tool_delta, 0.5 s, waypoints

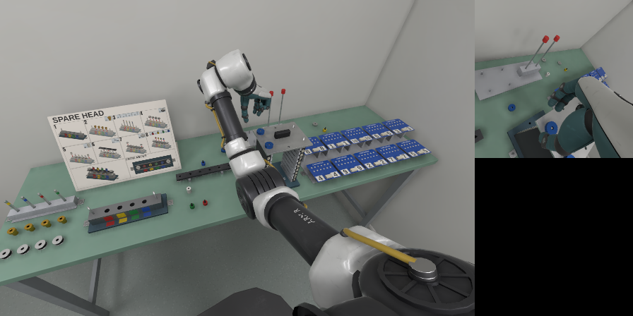R 50 418 622, 0 100 0, 65 0 76, 42, tips 15 18 125, 24 75 125, 6 75 126, -10 40 66, -22 40 59. Base. Head -28 45. Camera 714, 0 71 70, 100 0 0

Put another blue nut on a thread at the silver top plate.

R505505505501499500500t500500500i500499501m500500500r500500500l500500499 B585461528
